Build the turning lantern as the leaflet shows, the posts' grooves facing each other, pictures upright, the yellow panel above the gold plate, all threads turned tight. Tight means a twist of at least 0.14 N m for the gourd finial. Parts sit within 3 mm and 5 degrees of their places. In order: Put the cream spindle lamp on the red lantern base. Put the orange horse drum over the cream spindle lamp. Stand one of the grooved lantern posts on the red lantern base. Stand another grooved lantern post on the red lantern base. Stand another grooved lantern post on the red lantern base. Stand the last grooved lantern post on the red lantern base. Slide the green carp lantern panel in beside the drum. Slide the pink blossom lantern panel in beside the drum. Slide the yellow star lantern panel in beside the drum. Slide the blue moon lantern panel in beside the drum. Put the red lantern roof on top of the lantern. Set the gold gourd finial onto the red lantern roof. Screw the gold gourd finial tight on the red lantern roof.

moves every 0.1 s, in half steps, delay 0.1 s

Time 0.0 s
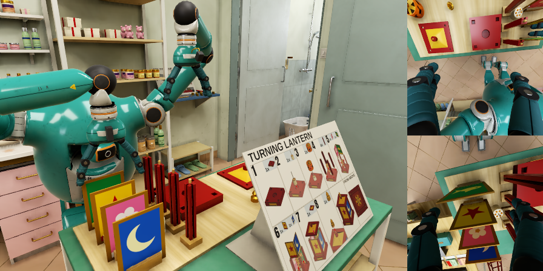C517 R435572396499600500586501550126t500425646i512574647m488574647e367525370 L484530453500600500414500449126t500575645i512426647m488426647e495497522

hold
R500494500e503504499 L499494502
R500478500498500499500e505508498 L499480502498500499500e493478506
R499462502e506500501 L498464504e484456511
R499450502498500499500e506486505 L497450503e480442511
R499440502e506476511 L497440503498500499500e475436511
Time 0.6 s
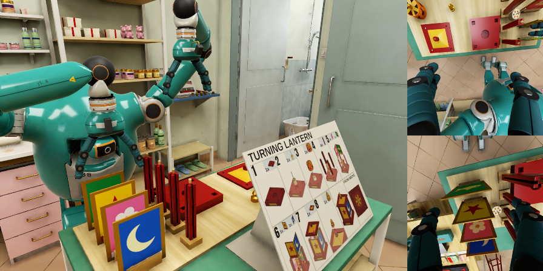C517 R435564396500600499586501551126t500425646i512574647m488574647e368524370 L483522454500600499414500449126t500575645i512426647m488426647e492489524

R500444500e503472512 L499446502e475438511
R499454502498500499500e498468514 L499454502e478440510
R499458502e495466515 L499458502e477440512
R500460500e496468518 L500460500498500499500e475440511
R500462500e495470520 L500462500e474440508
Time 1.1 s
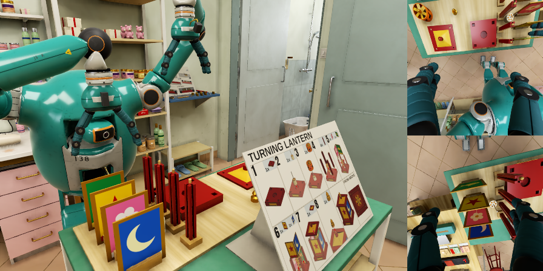C517 R435551397500600498586501550126t500425646i512574647m488574647e368516374 L483509454500600498414499449126t500575645i512426647m488426647e485472526

R500468500502500501500e496476524 L501466498500500500500e472438505
R501482498e494484528 L503480493502500501500e468438499
R502504495504500502500e498504519 L505498489504500502500e480460491
R502512496e504514506 L505508494
R501510498 L504508495
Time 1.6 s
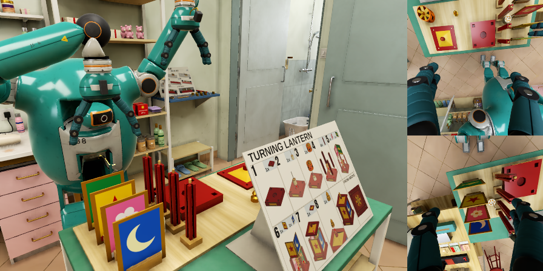C517 R435548396499600501586501550126t500425646i512574647m488574647e367514380 L484505453500600501414500449126t500575645i512426647m488426647e479460525

hold
hold
hold
L499498502 B500502501
B502508504
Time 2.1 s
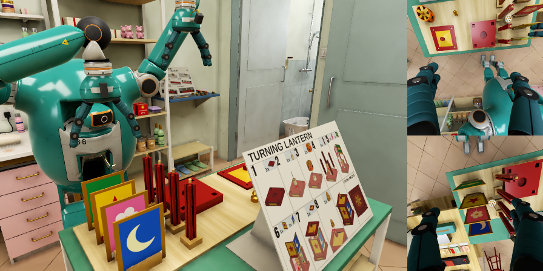C517 R435547396500600500586500551126t500425646i512574647m488574647e368514379 L484505453500600500414500449126t500575645i512426647m488426647e480461526

B503515508
B504521512
B506526515
B507530517
B507533518
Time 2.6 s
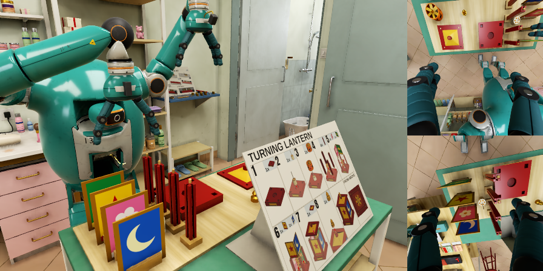C517 R451547403500600500584500555126t500425646i512574647m488574647e385514383 L497505462500600500417500445126t500575645i512426647m488426647e490461535

B507534519
B507535520
B507533519
B506531518
B505528516
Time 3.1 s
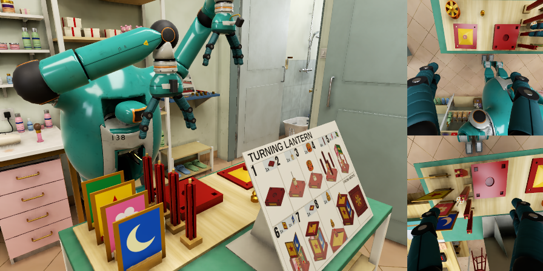C517 R475547415499600500580501560126t500425646i512574647m488574647e410514390 L517505477500600500421500439126t500575645i512426647m488426647e504461549

B505523513
B504518510
B503512507
B501505503
hold
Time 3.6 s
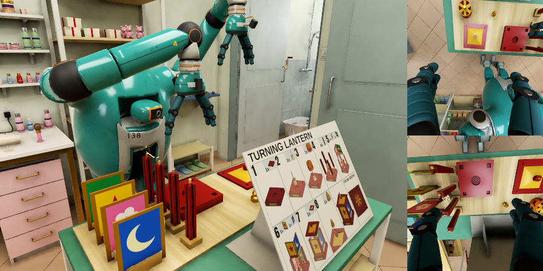C517 R487547421499600500578501563126t500425646i512574647m488574647e422514394 L526505485500600500423499436126t500575645i512426647m488426647e510461556

hold
hold
hold
hold
hold
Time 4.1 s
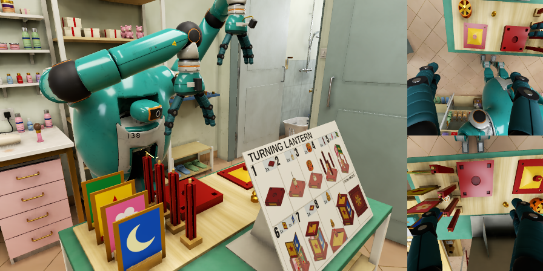C517 R486547421499600500578501563126t500425646i512574647m488574647e421514394 L525505484500600500423500437126t500575645i512426647m488426647e510461556

hold
hold
L502500501
L507498503498498499500
L512496508496496498500
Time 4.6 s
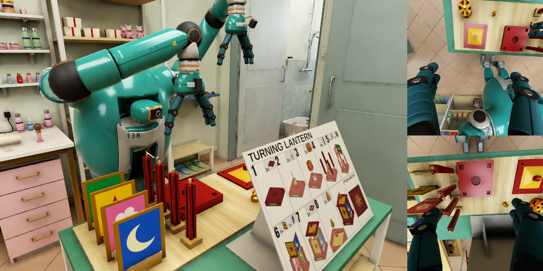C517 R486547421499600500578501563126t500425646i512574647m488574647e421514394 L526505485500600499423500436126t500575645i512426647m488426647e510461556

L518494514494494499500
L524492520492490499500e502508525
L531490523490488498500e500508529
R500500500 L537490525489488500500e505514533
L542492530487486501500e510520537
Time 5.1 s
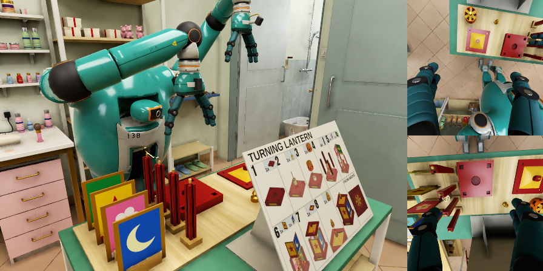C517 R486547421500600500578500563126t500425646i512574647m488574647e421514394 L533503489501600491429495430126t500575645i512426647m488426647e511464563

L546496534487484501500e512526542
L547500536485484500500e513530543
L549504537484482502500e515534544
L552510534485482504500e521540540
L554516531484484506500e525544537
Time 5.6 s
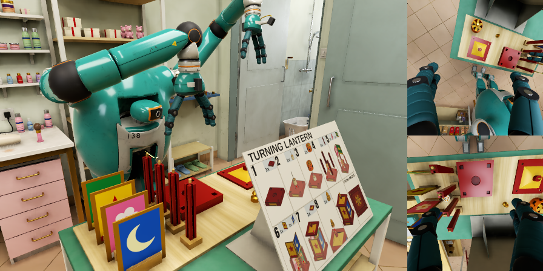C517 R486547421500600500578500563126t500425646i512574647m488574647e421514394 L546503498501597477441482421126t500575645i512426647m488426647e516473575

L552526526484486506500e526550534
L550532520486486507500e532554527
L546540510487488510500e536558518
L543544497487492510500e537558510
L538552484489494510500e541556496
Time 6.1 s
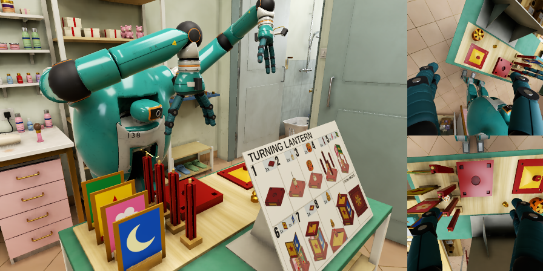C517 R486547421500600500578500563126t500425646i512574647m488574647e421514394 L559513501497593464452467419126t500575645i512426647m488426647e525488581

L530550472491496509500e542556488
L523554458494500508500e546554477
L516552446497504507500e544546465
L508550433498506505500e545544454
L499542425499508502500e542536446
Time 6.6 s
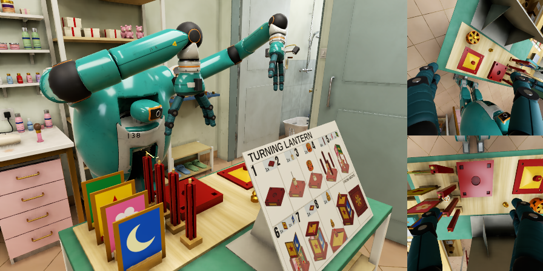C517 R486547421499600500578501563126t500425646i512574647m488574647e421514394 L564527488489591459454459421126t500575645i512426647m488426647e537502574

L490540419502510501500e540526441
L483532416503512499500e531512435
L478528413504512495500e527506429
L473522413506514492500e521498428
L469512418506514487500e515486428
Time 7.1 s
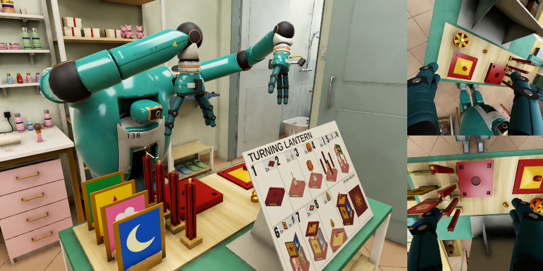C517 R486547421499600500578501563126t500425646i512574647m488574647e421514394 L559535465487592464444463426126t500575645i512426647m488426647e546506555

L466510424507512485500e510482430
L465506427507512484500e505480430
L466500434507512484500e498470436
L468498440508512482500e493468442
L471496448506510481500e491468448
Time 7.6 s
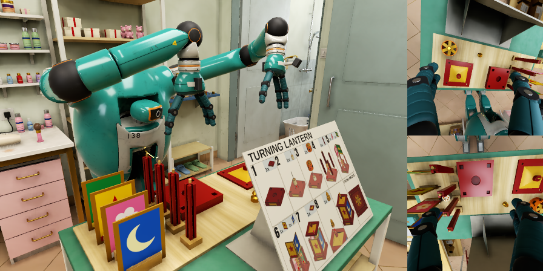C517 R486547421499600500578501563126t500425646i512574647m488574647e421514394 L550537447498596472431479431126t500575645i512426647m488426647e546499536

L474492455505508480500e488468453
L478492462506508483500e487470457
L480488467505508485500e485470465
L484490473503506484500e485472469
L487492479502504486500e487478475
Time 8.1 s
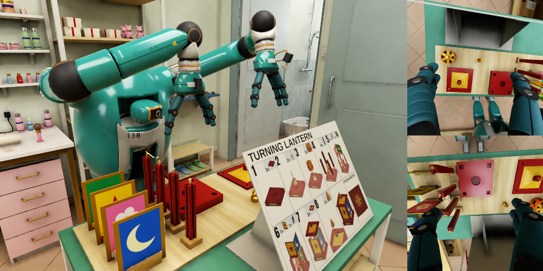C517 R486547421499600500578501563126t500425646i512574647m488574647e421514394 L544534437512596476424494436126t500575645i512426647m488426647e542491525

L490492483502502490500e488482482
L492494488501502492500e491486485
L497498492e494490493
L497500497e498496499
Le500500500
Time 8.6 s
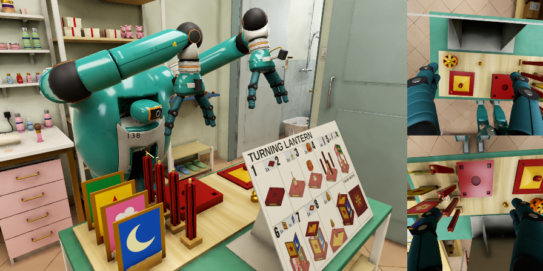C517 R486547421500600500578501563126t500425646i512574647m488574647e421514394 L542533434518596477422499437126t500575645i512426647m488426647e540487522

hold
hold
hold
R497500497500506500500 L503500493501500498500
R492500488500516500500t500504500i500496500m500496500e484486491 L508500482t500496500i500504500m500504500
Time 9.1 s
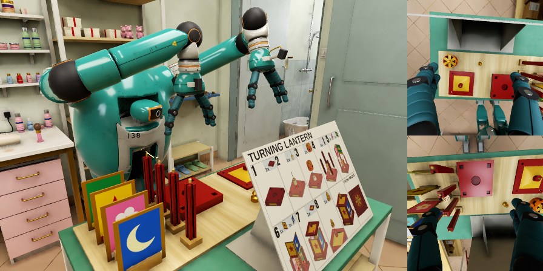C517 R486547421499600500579501562126t500425646i512574647m488574647e421514394 L543533433518596477422500437126t500575645i512426647m488426647e540488521

R480500471501538498500t500512500i500488500m500488500e460464482 L515500456t500488500i500512500m500512500
R468500455502562496500e439452475 L524500432t500488500i500512500m500512500
R459498444502578496500t500510499i500489499m500489499e433464474 L529498416t500490500i500511500m500511500
R455506438503586497500t500507499i500490499m500490499e435490473 L530504413t500493500i500511500m500511500
R454518436502590496500t500506500i500489500m500489500e433504474 L528500423t500494500i500511500m500511500
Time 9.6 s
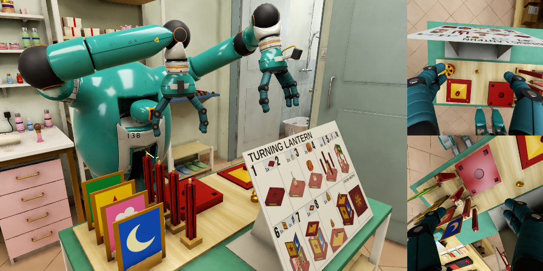C517 R477548408502600500600498507102t500439645i512558647m488558647e406506387 L549533415518596478422500437103t500561646i512441647m488441647e535490502

R453538438499588497500t500506500i500488500m500488500e434514475 L521500444t500494500i500511500m500511500
R455560438499586497500t500506500i500487500m500487500e437524478 L513498466t500494500i500511500m500511500
R460580443499582497500t500507500i500488500m500488500e443536481 L506500483t500493500i500504500m500504500
R468584455499566497500t500508500i500488500m500488500e454536486 Lt500492500i500504500m500504500
R475588467500550500500t500509500i500495500m500495500 Lt500492500i500504500m500504500
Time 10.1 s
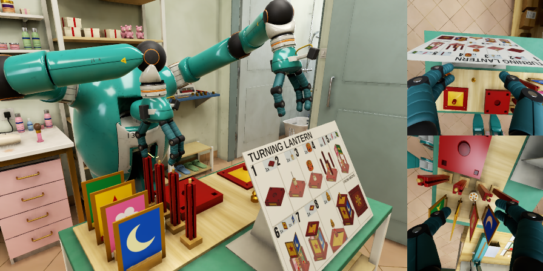C517 R466565393503600497577495437076t500448646i512541647m488541647e390513382 L552533407519596478422500437081t500551646i512453647m488453647e530491493

R485574480500530500500t500509500i500495500m500495500 Lt500501500i500502500m500502500
R493554490498512499500t500509500i500496500m500496500e489536495 Lt500494500i500509500m500509500
R497532497498504499500t500509500 Lt500497500i500501500m500501500
R500516500t500501500i500496500m500496500
Rt500508499i500491499m500491499 Li500500499m500500499
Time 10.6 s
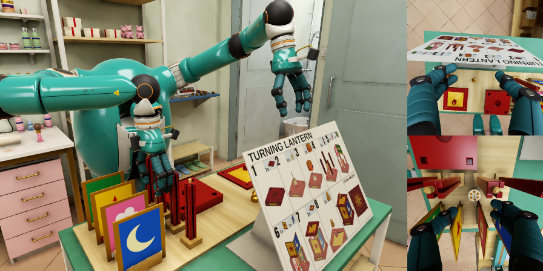C517 R463578390503600496567495426058t500461646i512535647m488535647e388520381 L552533407519596478422500437070t500545646i512458647m488458647e530491493

Rt500501500i500499500m500499500 Lt500499500i500499500m500499500
Rt500509499i500496499m500496499
Rt500501500i500504500m500504500
R500500500 Li500499500m500499500
R500502500i500504501m500504501
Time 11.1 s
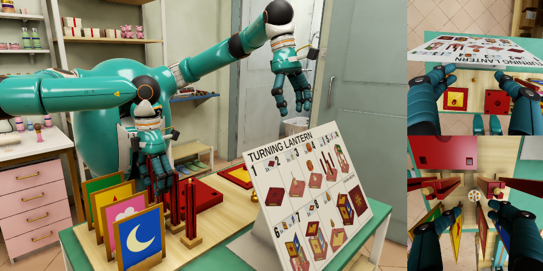C517 R463578390503600496568495427051t500465645i512533646m488533646e388520381 L552533407519596478422500437070t500545646i512457647m488457647e530491493

R500508500
R500518500
R500528500
R500536500499498497500
R502540501
